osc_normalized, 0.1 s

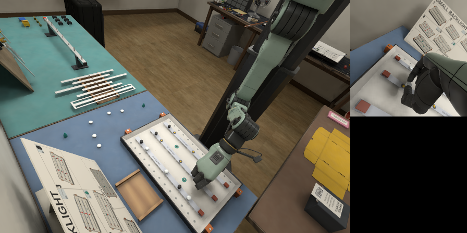R 522 107 836, 3 -1 -100, 99 -12 3, 3, tips 22 38 129, 24 70 131, 8 52 85, -13 49 76. Base. Camera 917 105 1469, -63 -32 -70, -63 74 23

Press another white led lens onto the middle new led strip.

[0.003, 0.010, -0.027, 0.000, 0.000, 0.000, 1.00, 0.000, 0.000, 0.000, 0.000, 0.000, 0.000, 0.000, 0.000, 0.000, 0.000, 0.000, 0.000, 0.000, 0.000, 0.000]
